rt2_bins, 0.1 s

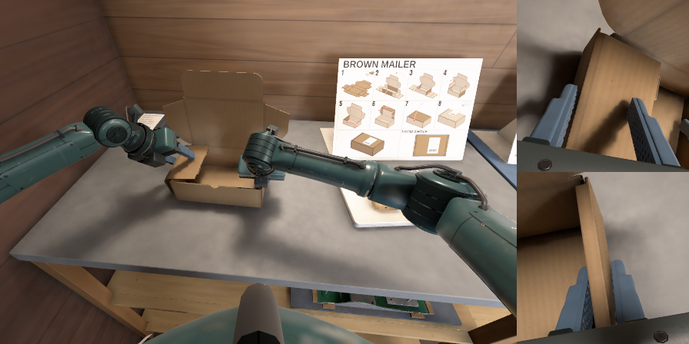R 570 -12 24, 52 -4 -85, -8 -100 -1, 18. L 585 208 86, 52 -34 -78, -5 -93 37, 50. Base. Head 0 43. Camera 110 0 475, 73 0 -68, 0 -100 0

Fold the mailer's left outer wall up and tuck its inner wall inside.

0 128 128 128 128 128 128 214 131 126 125 145 127 125 141 128 128 128 128 128
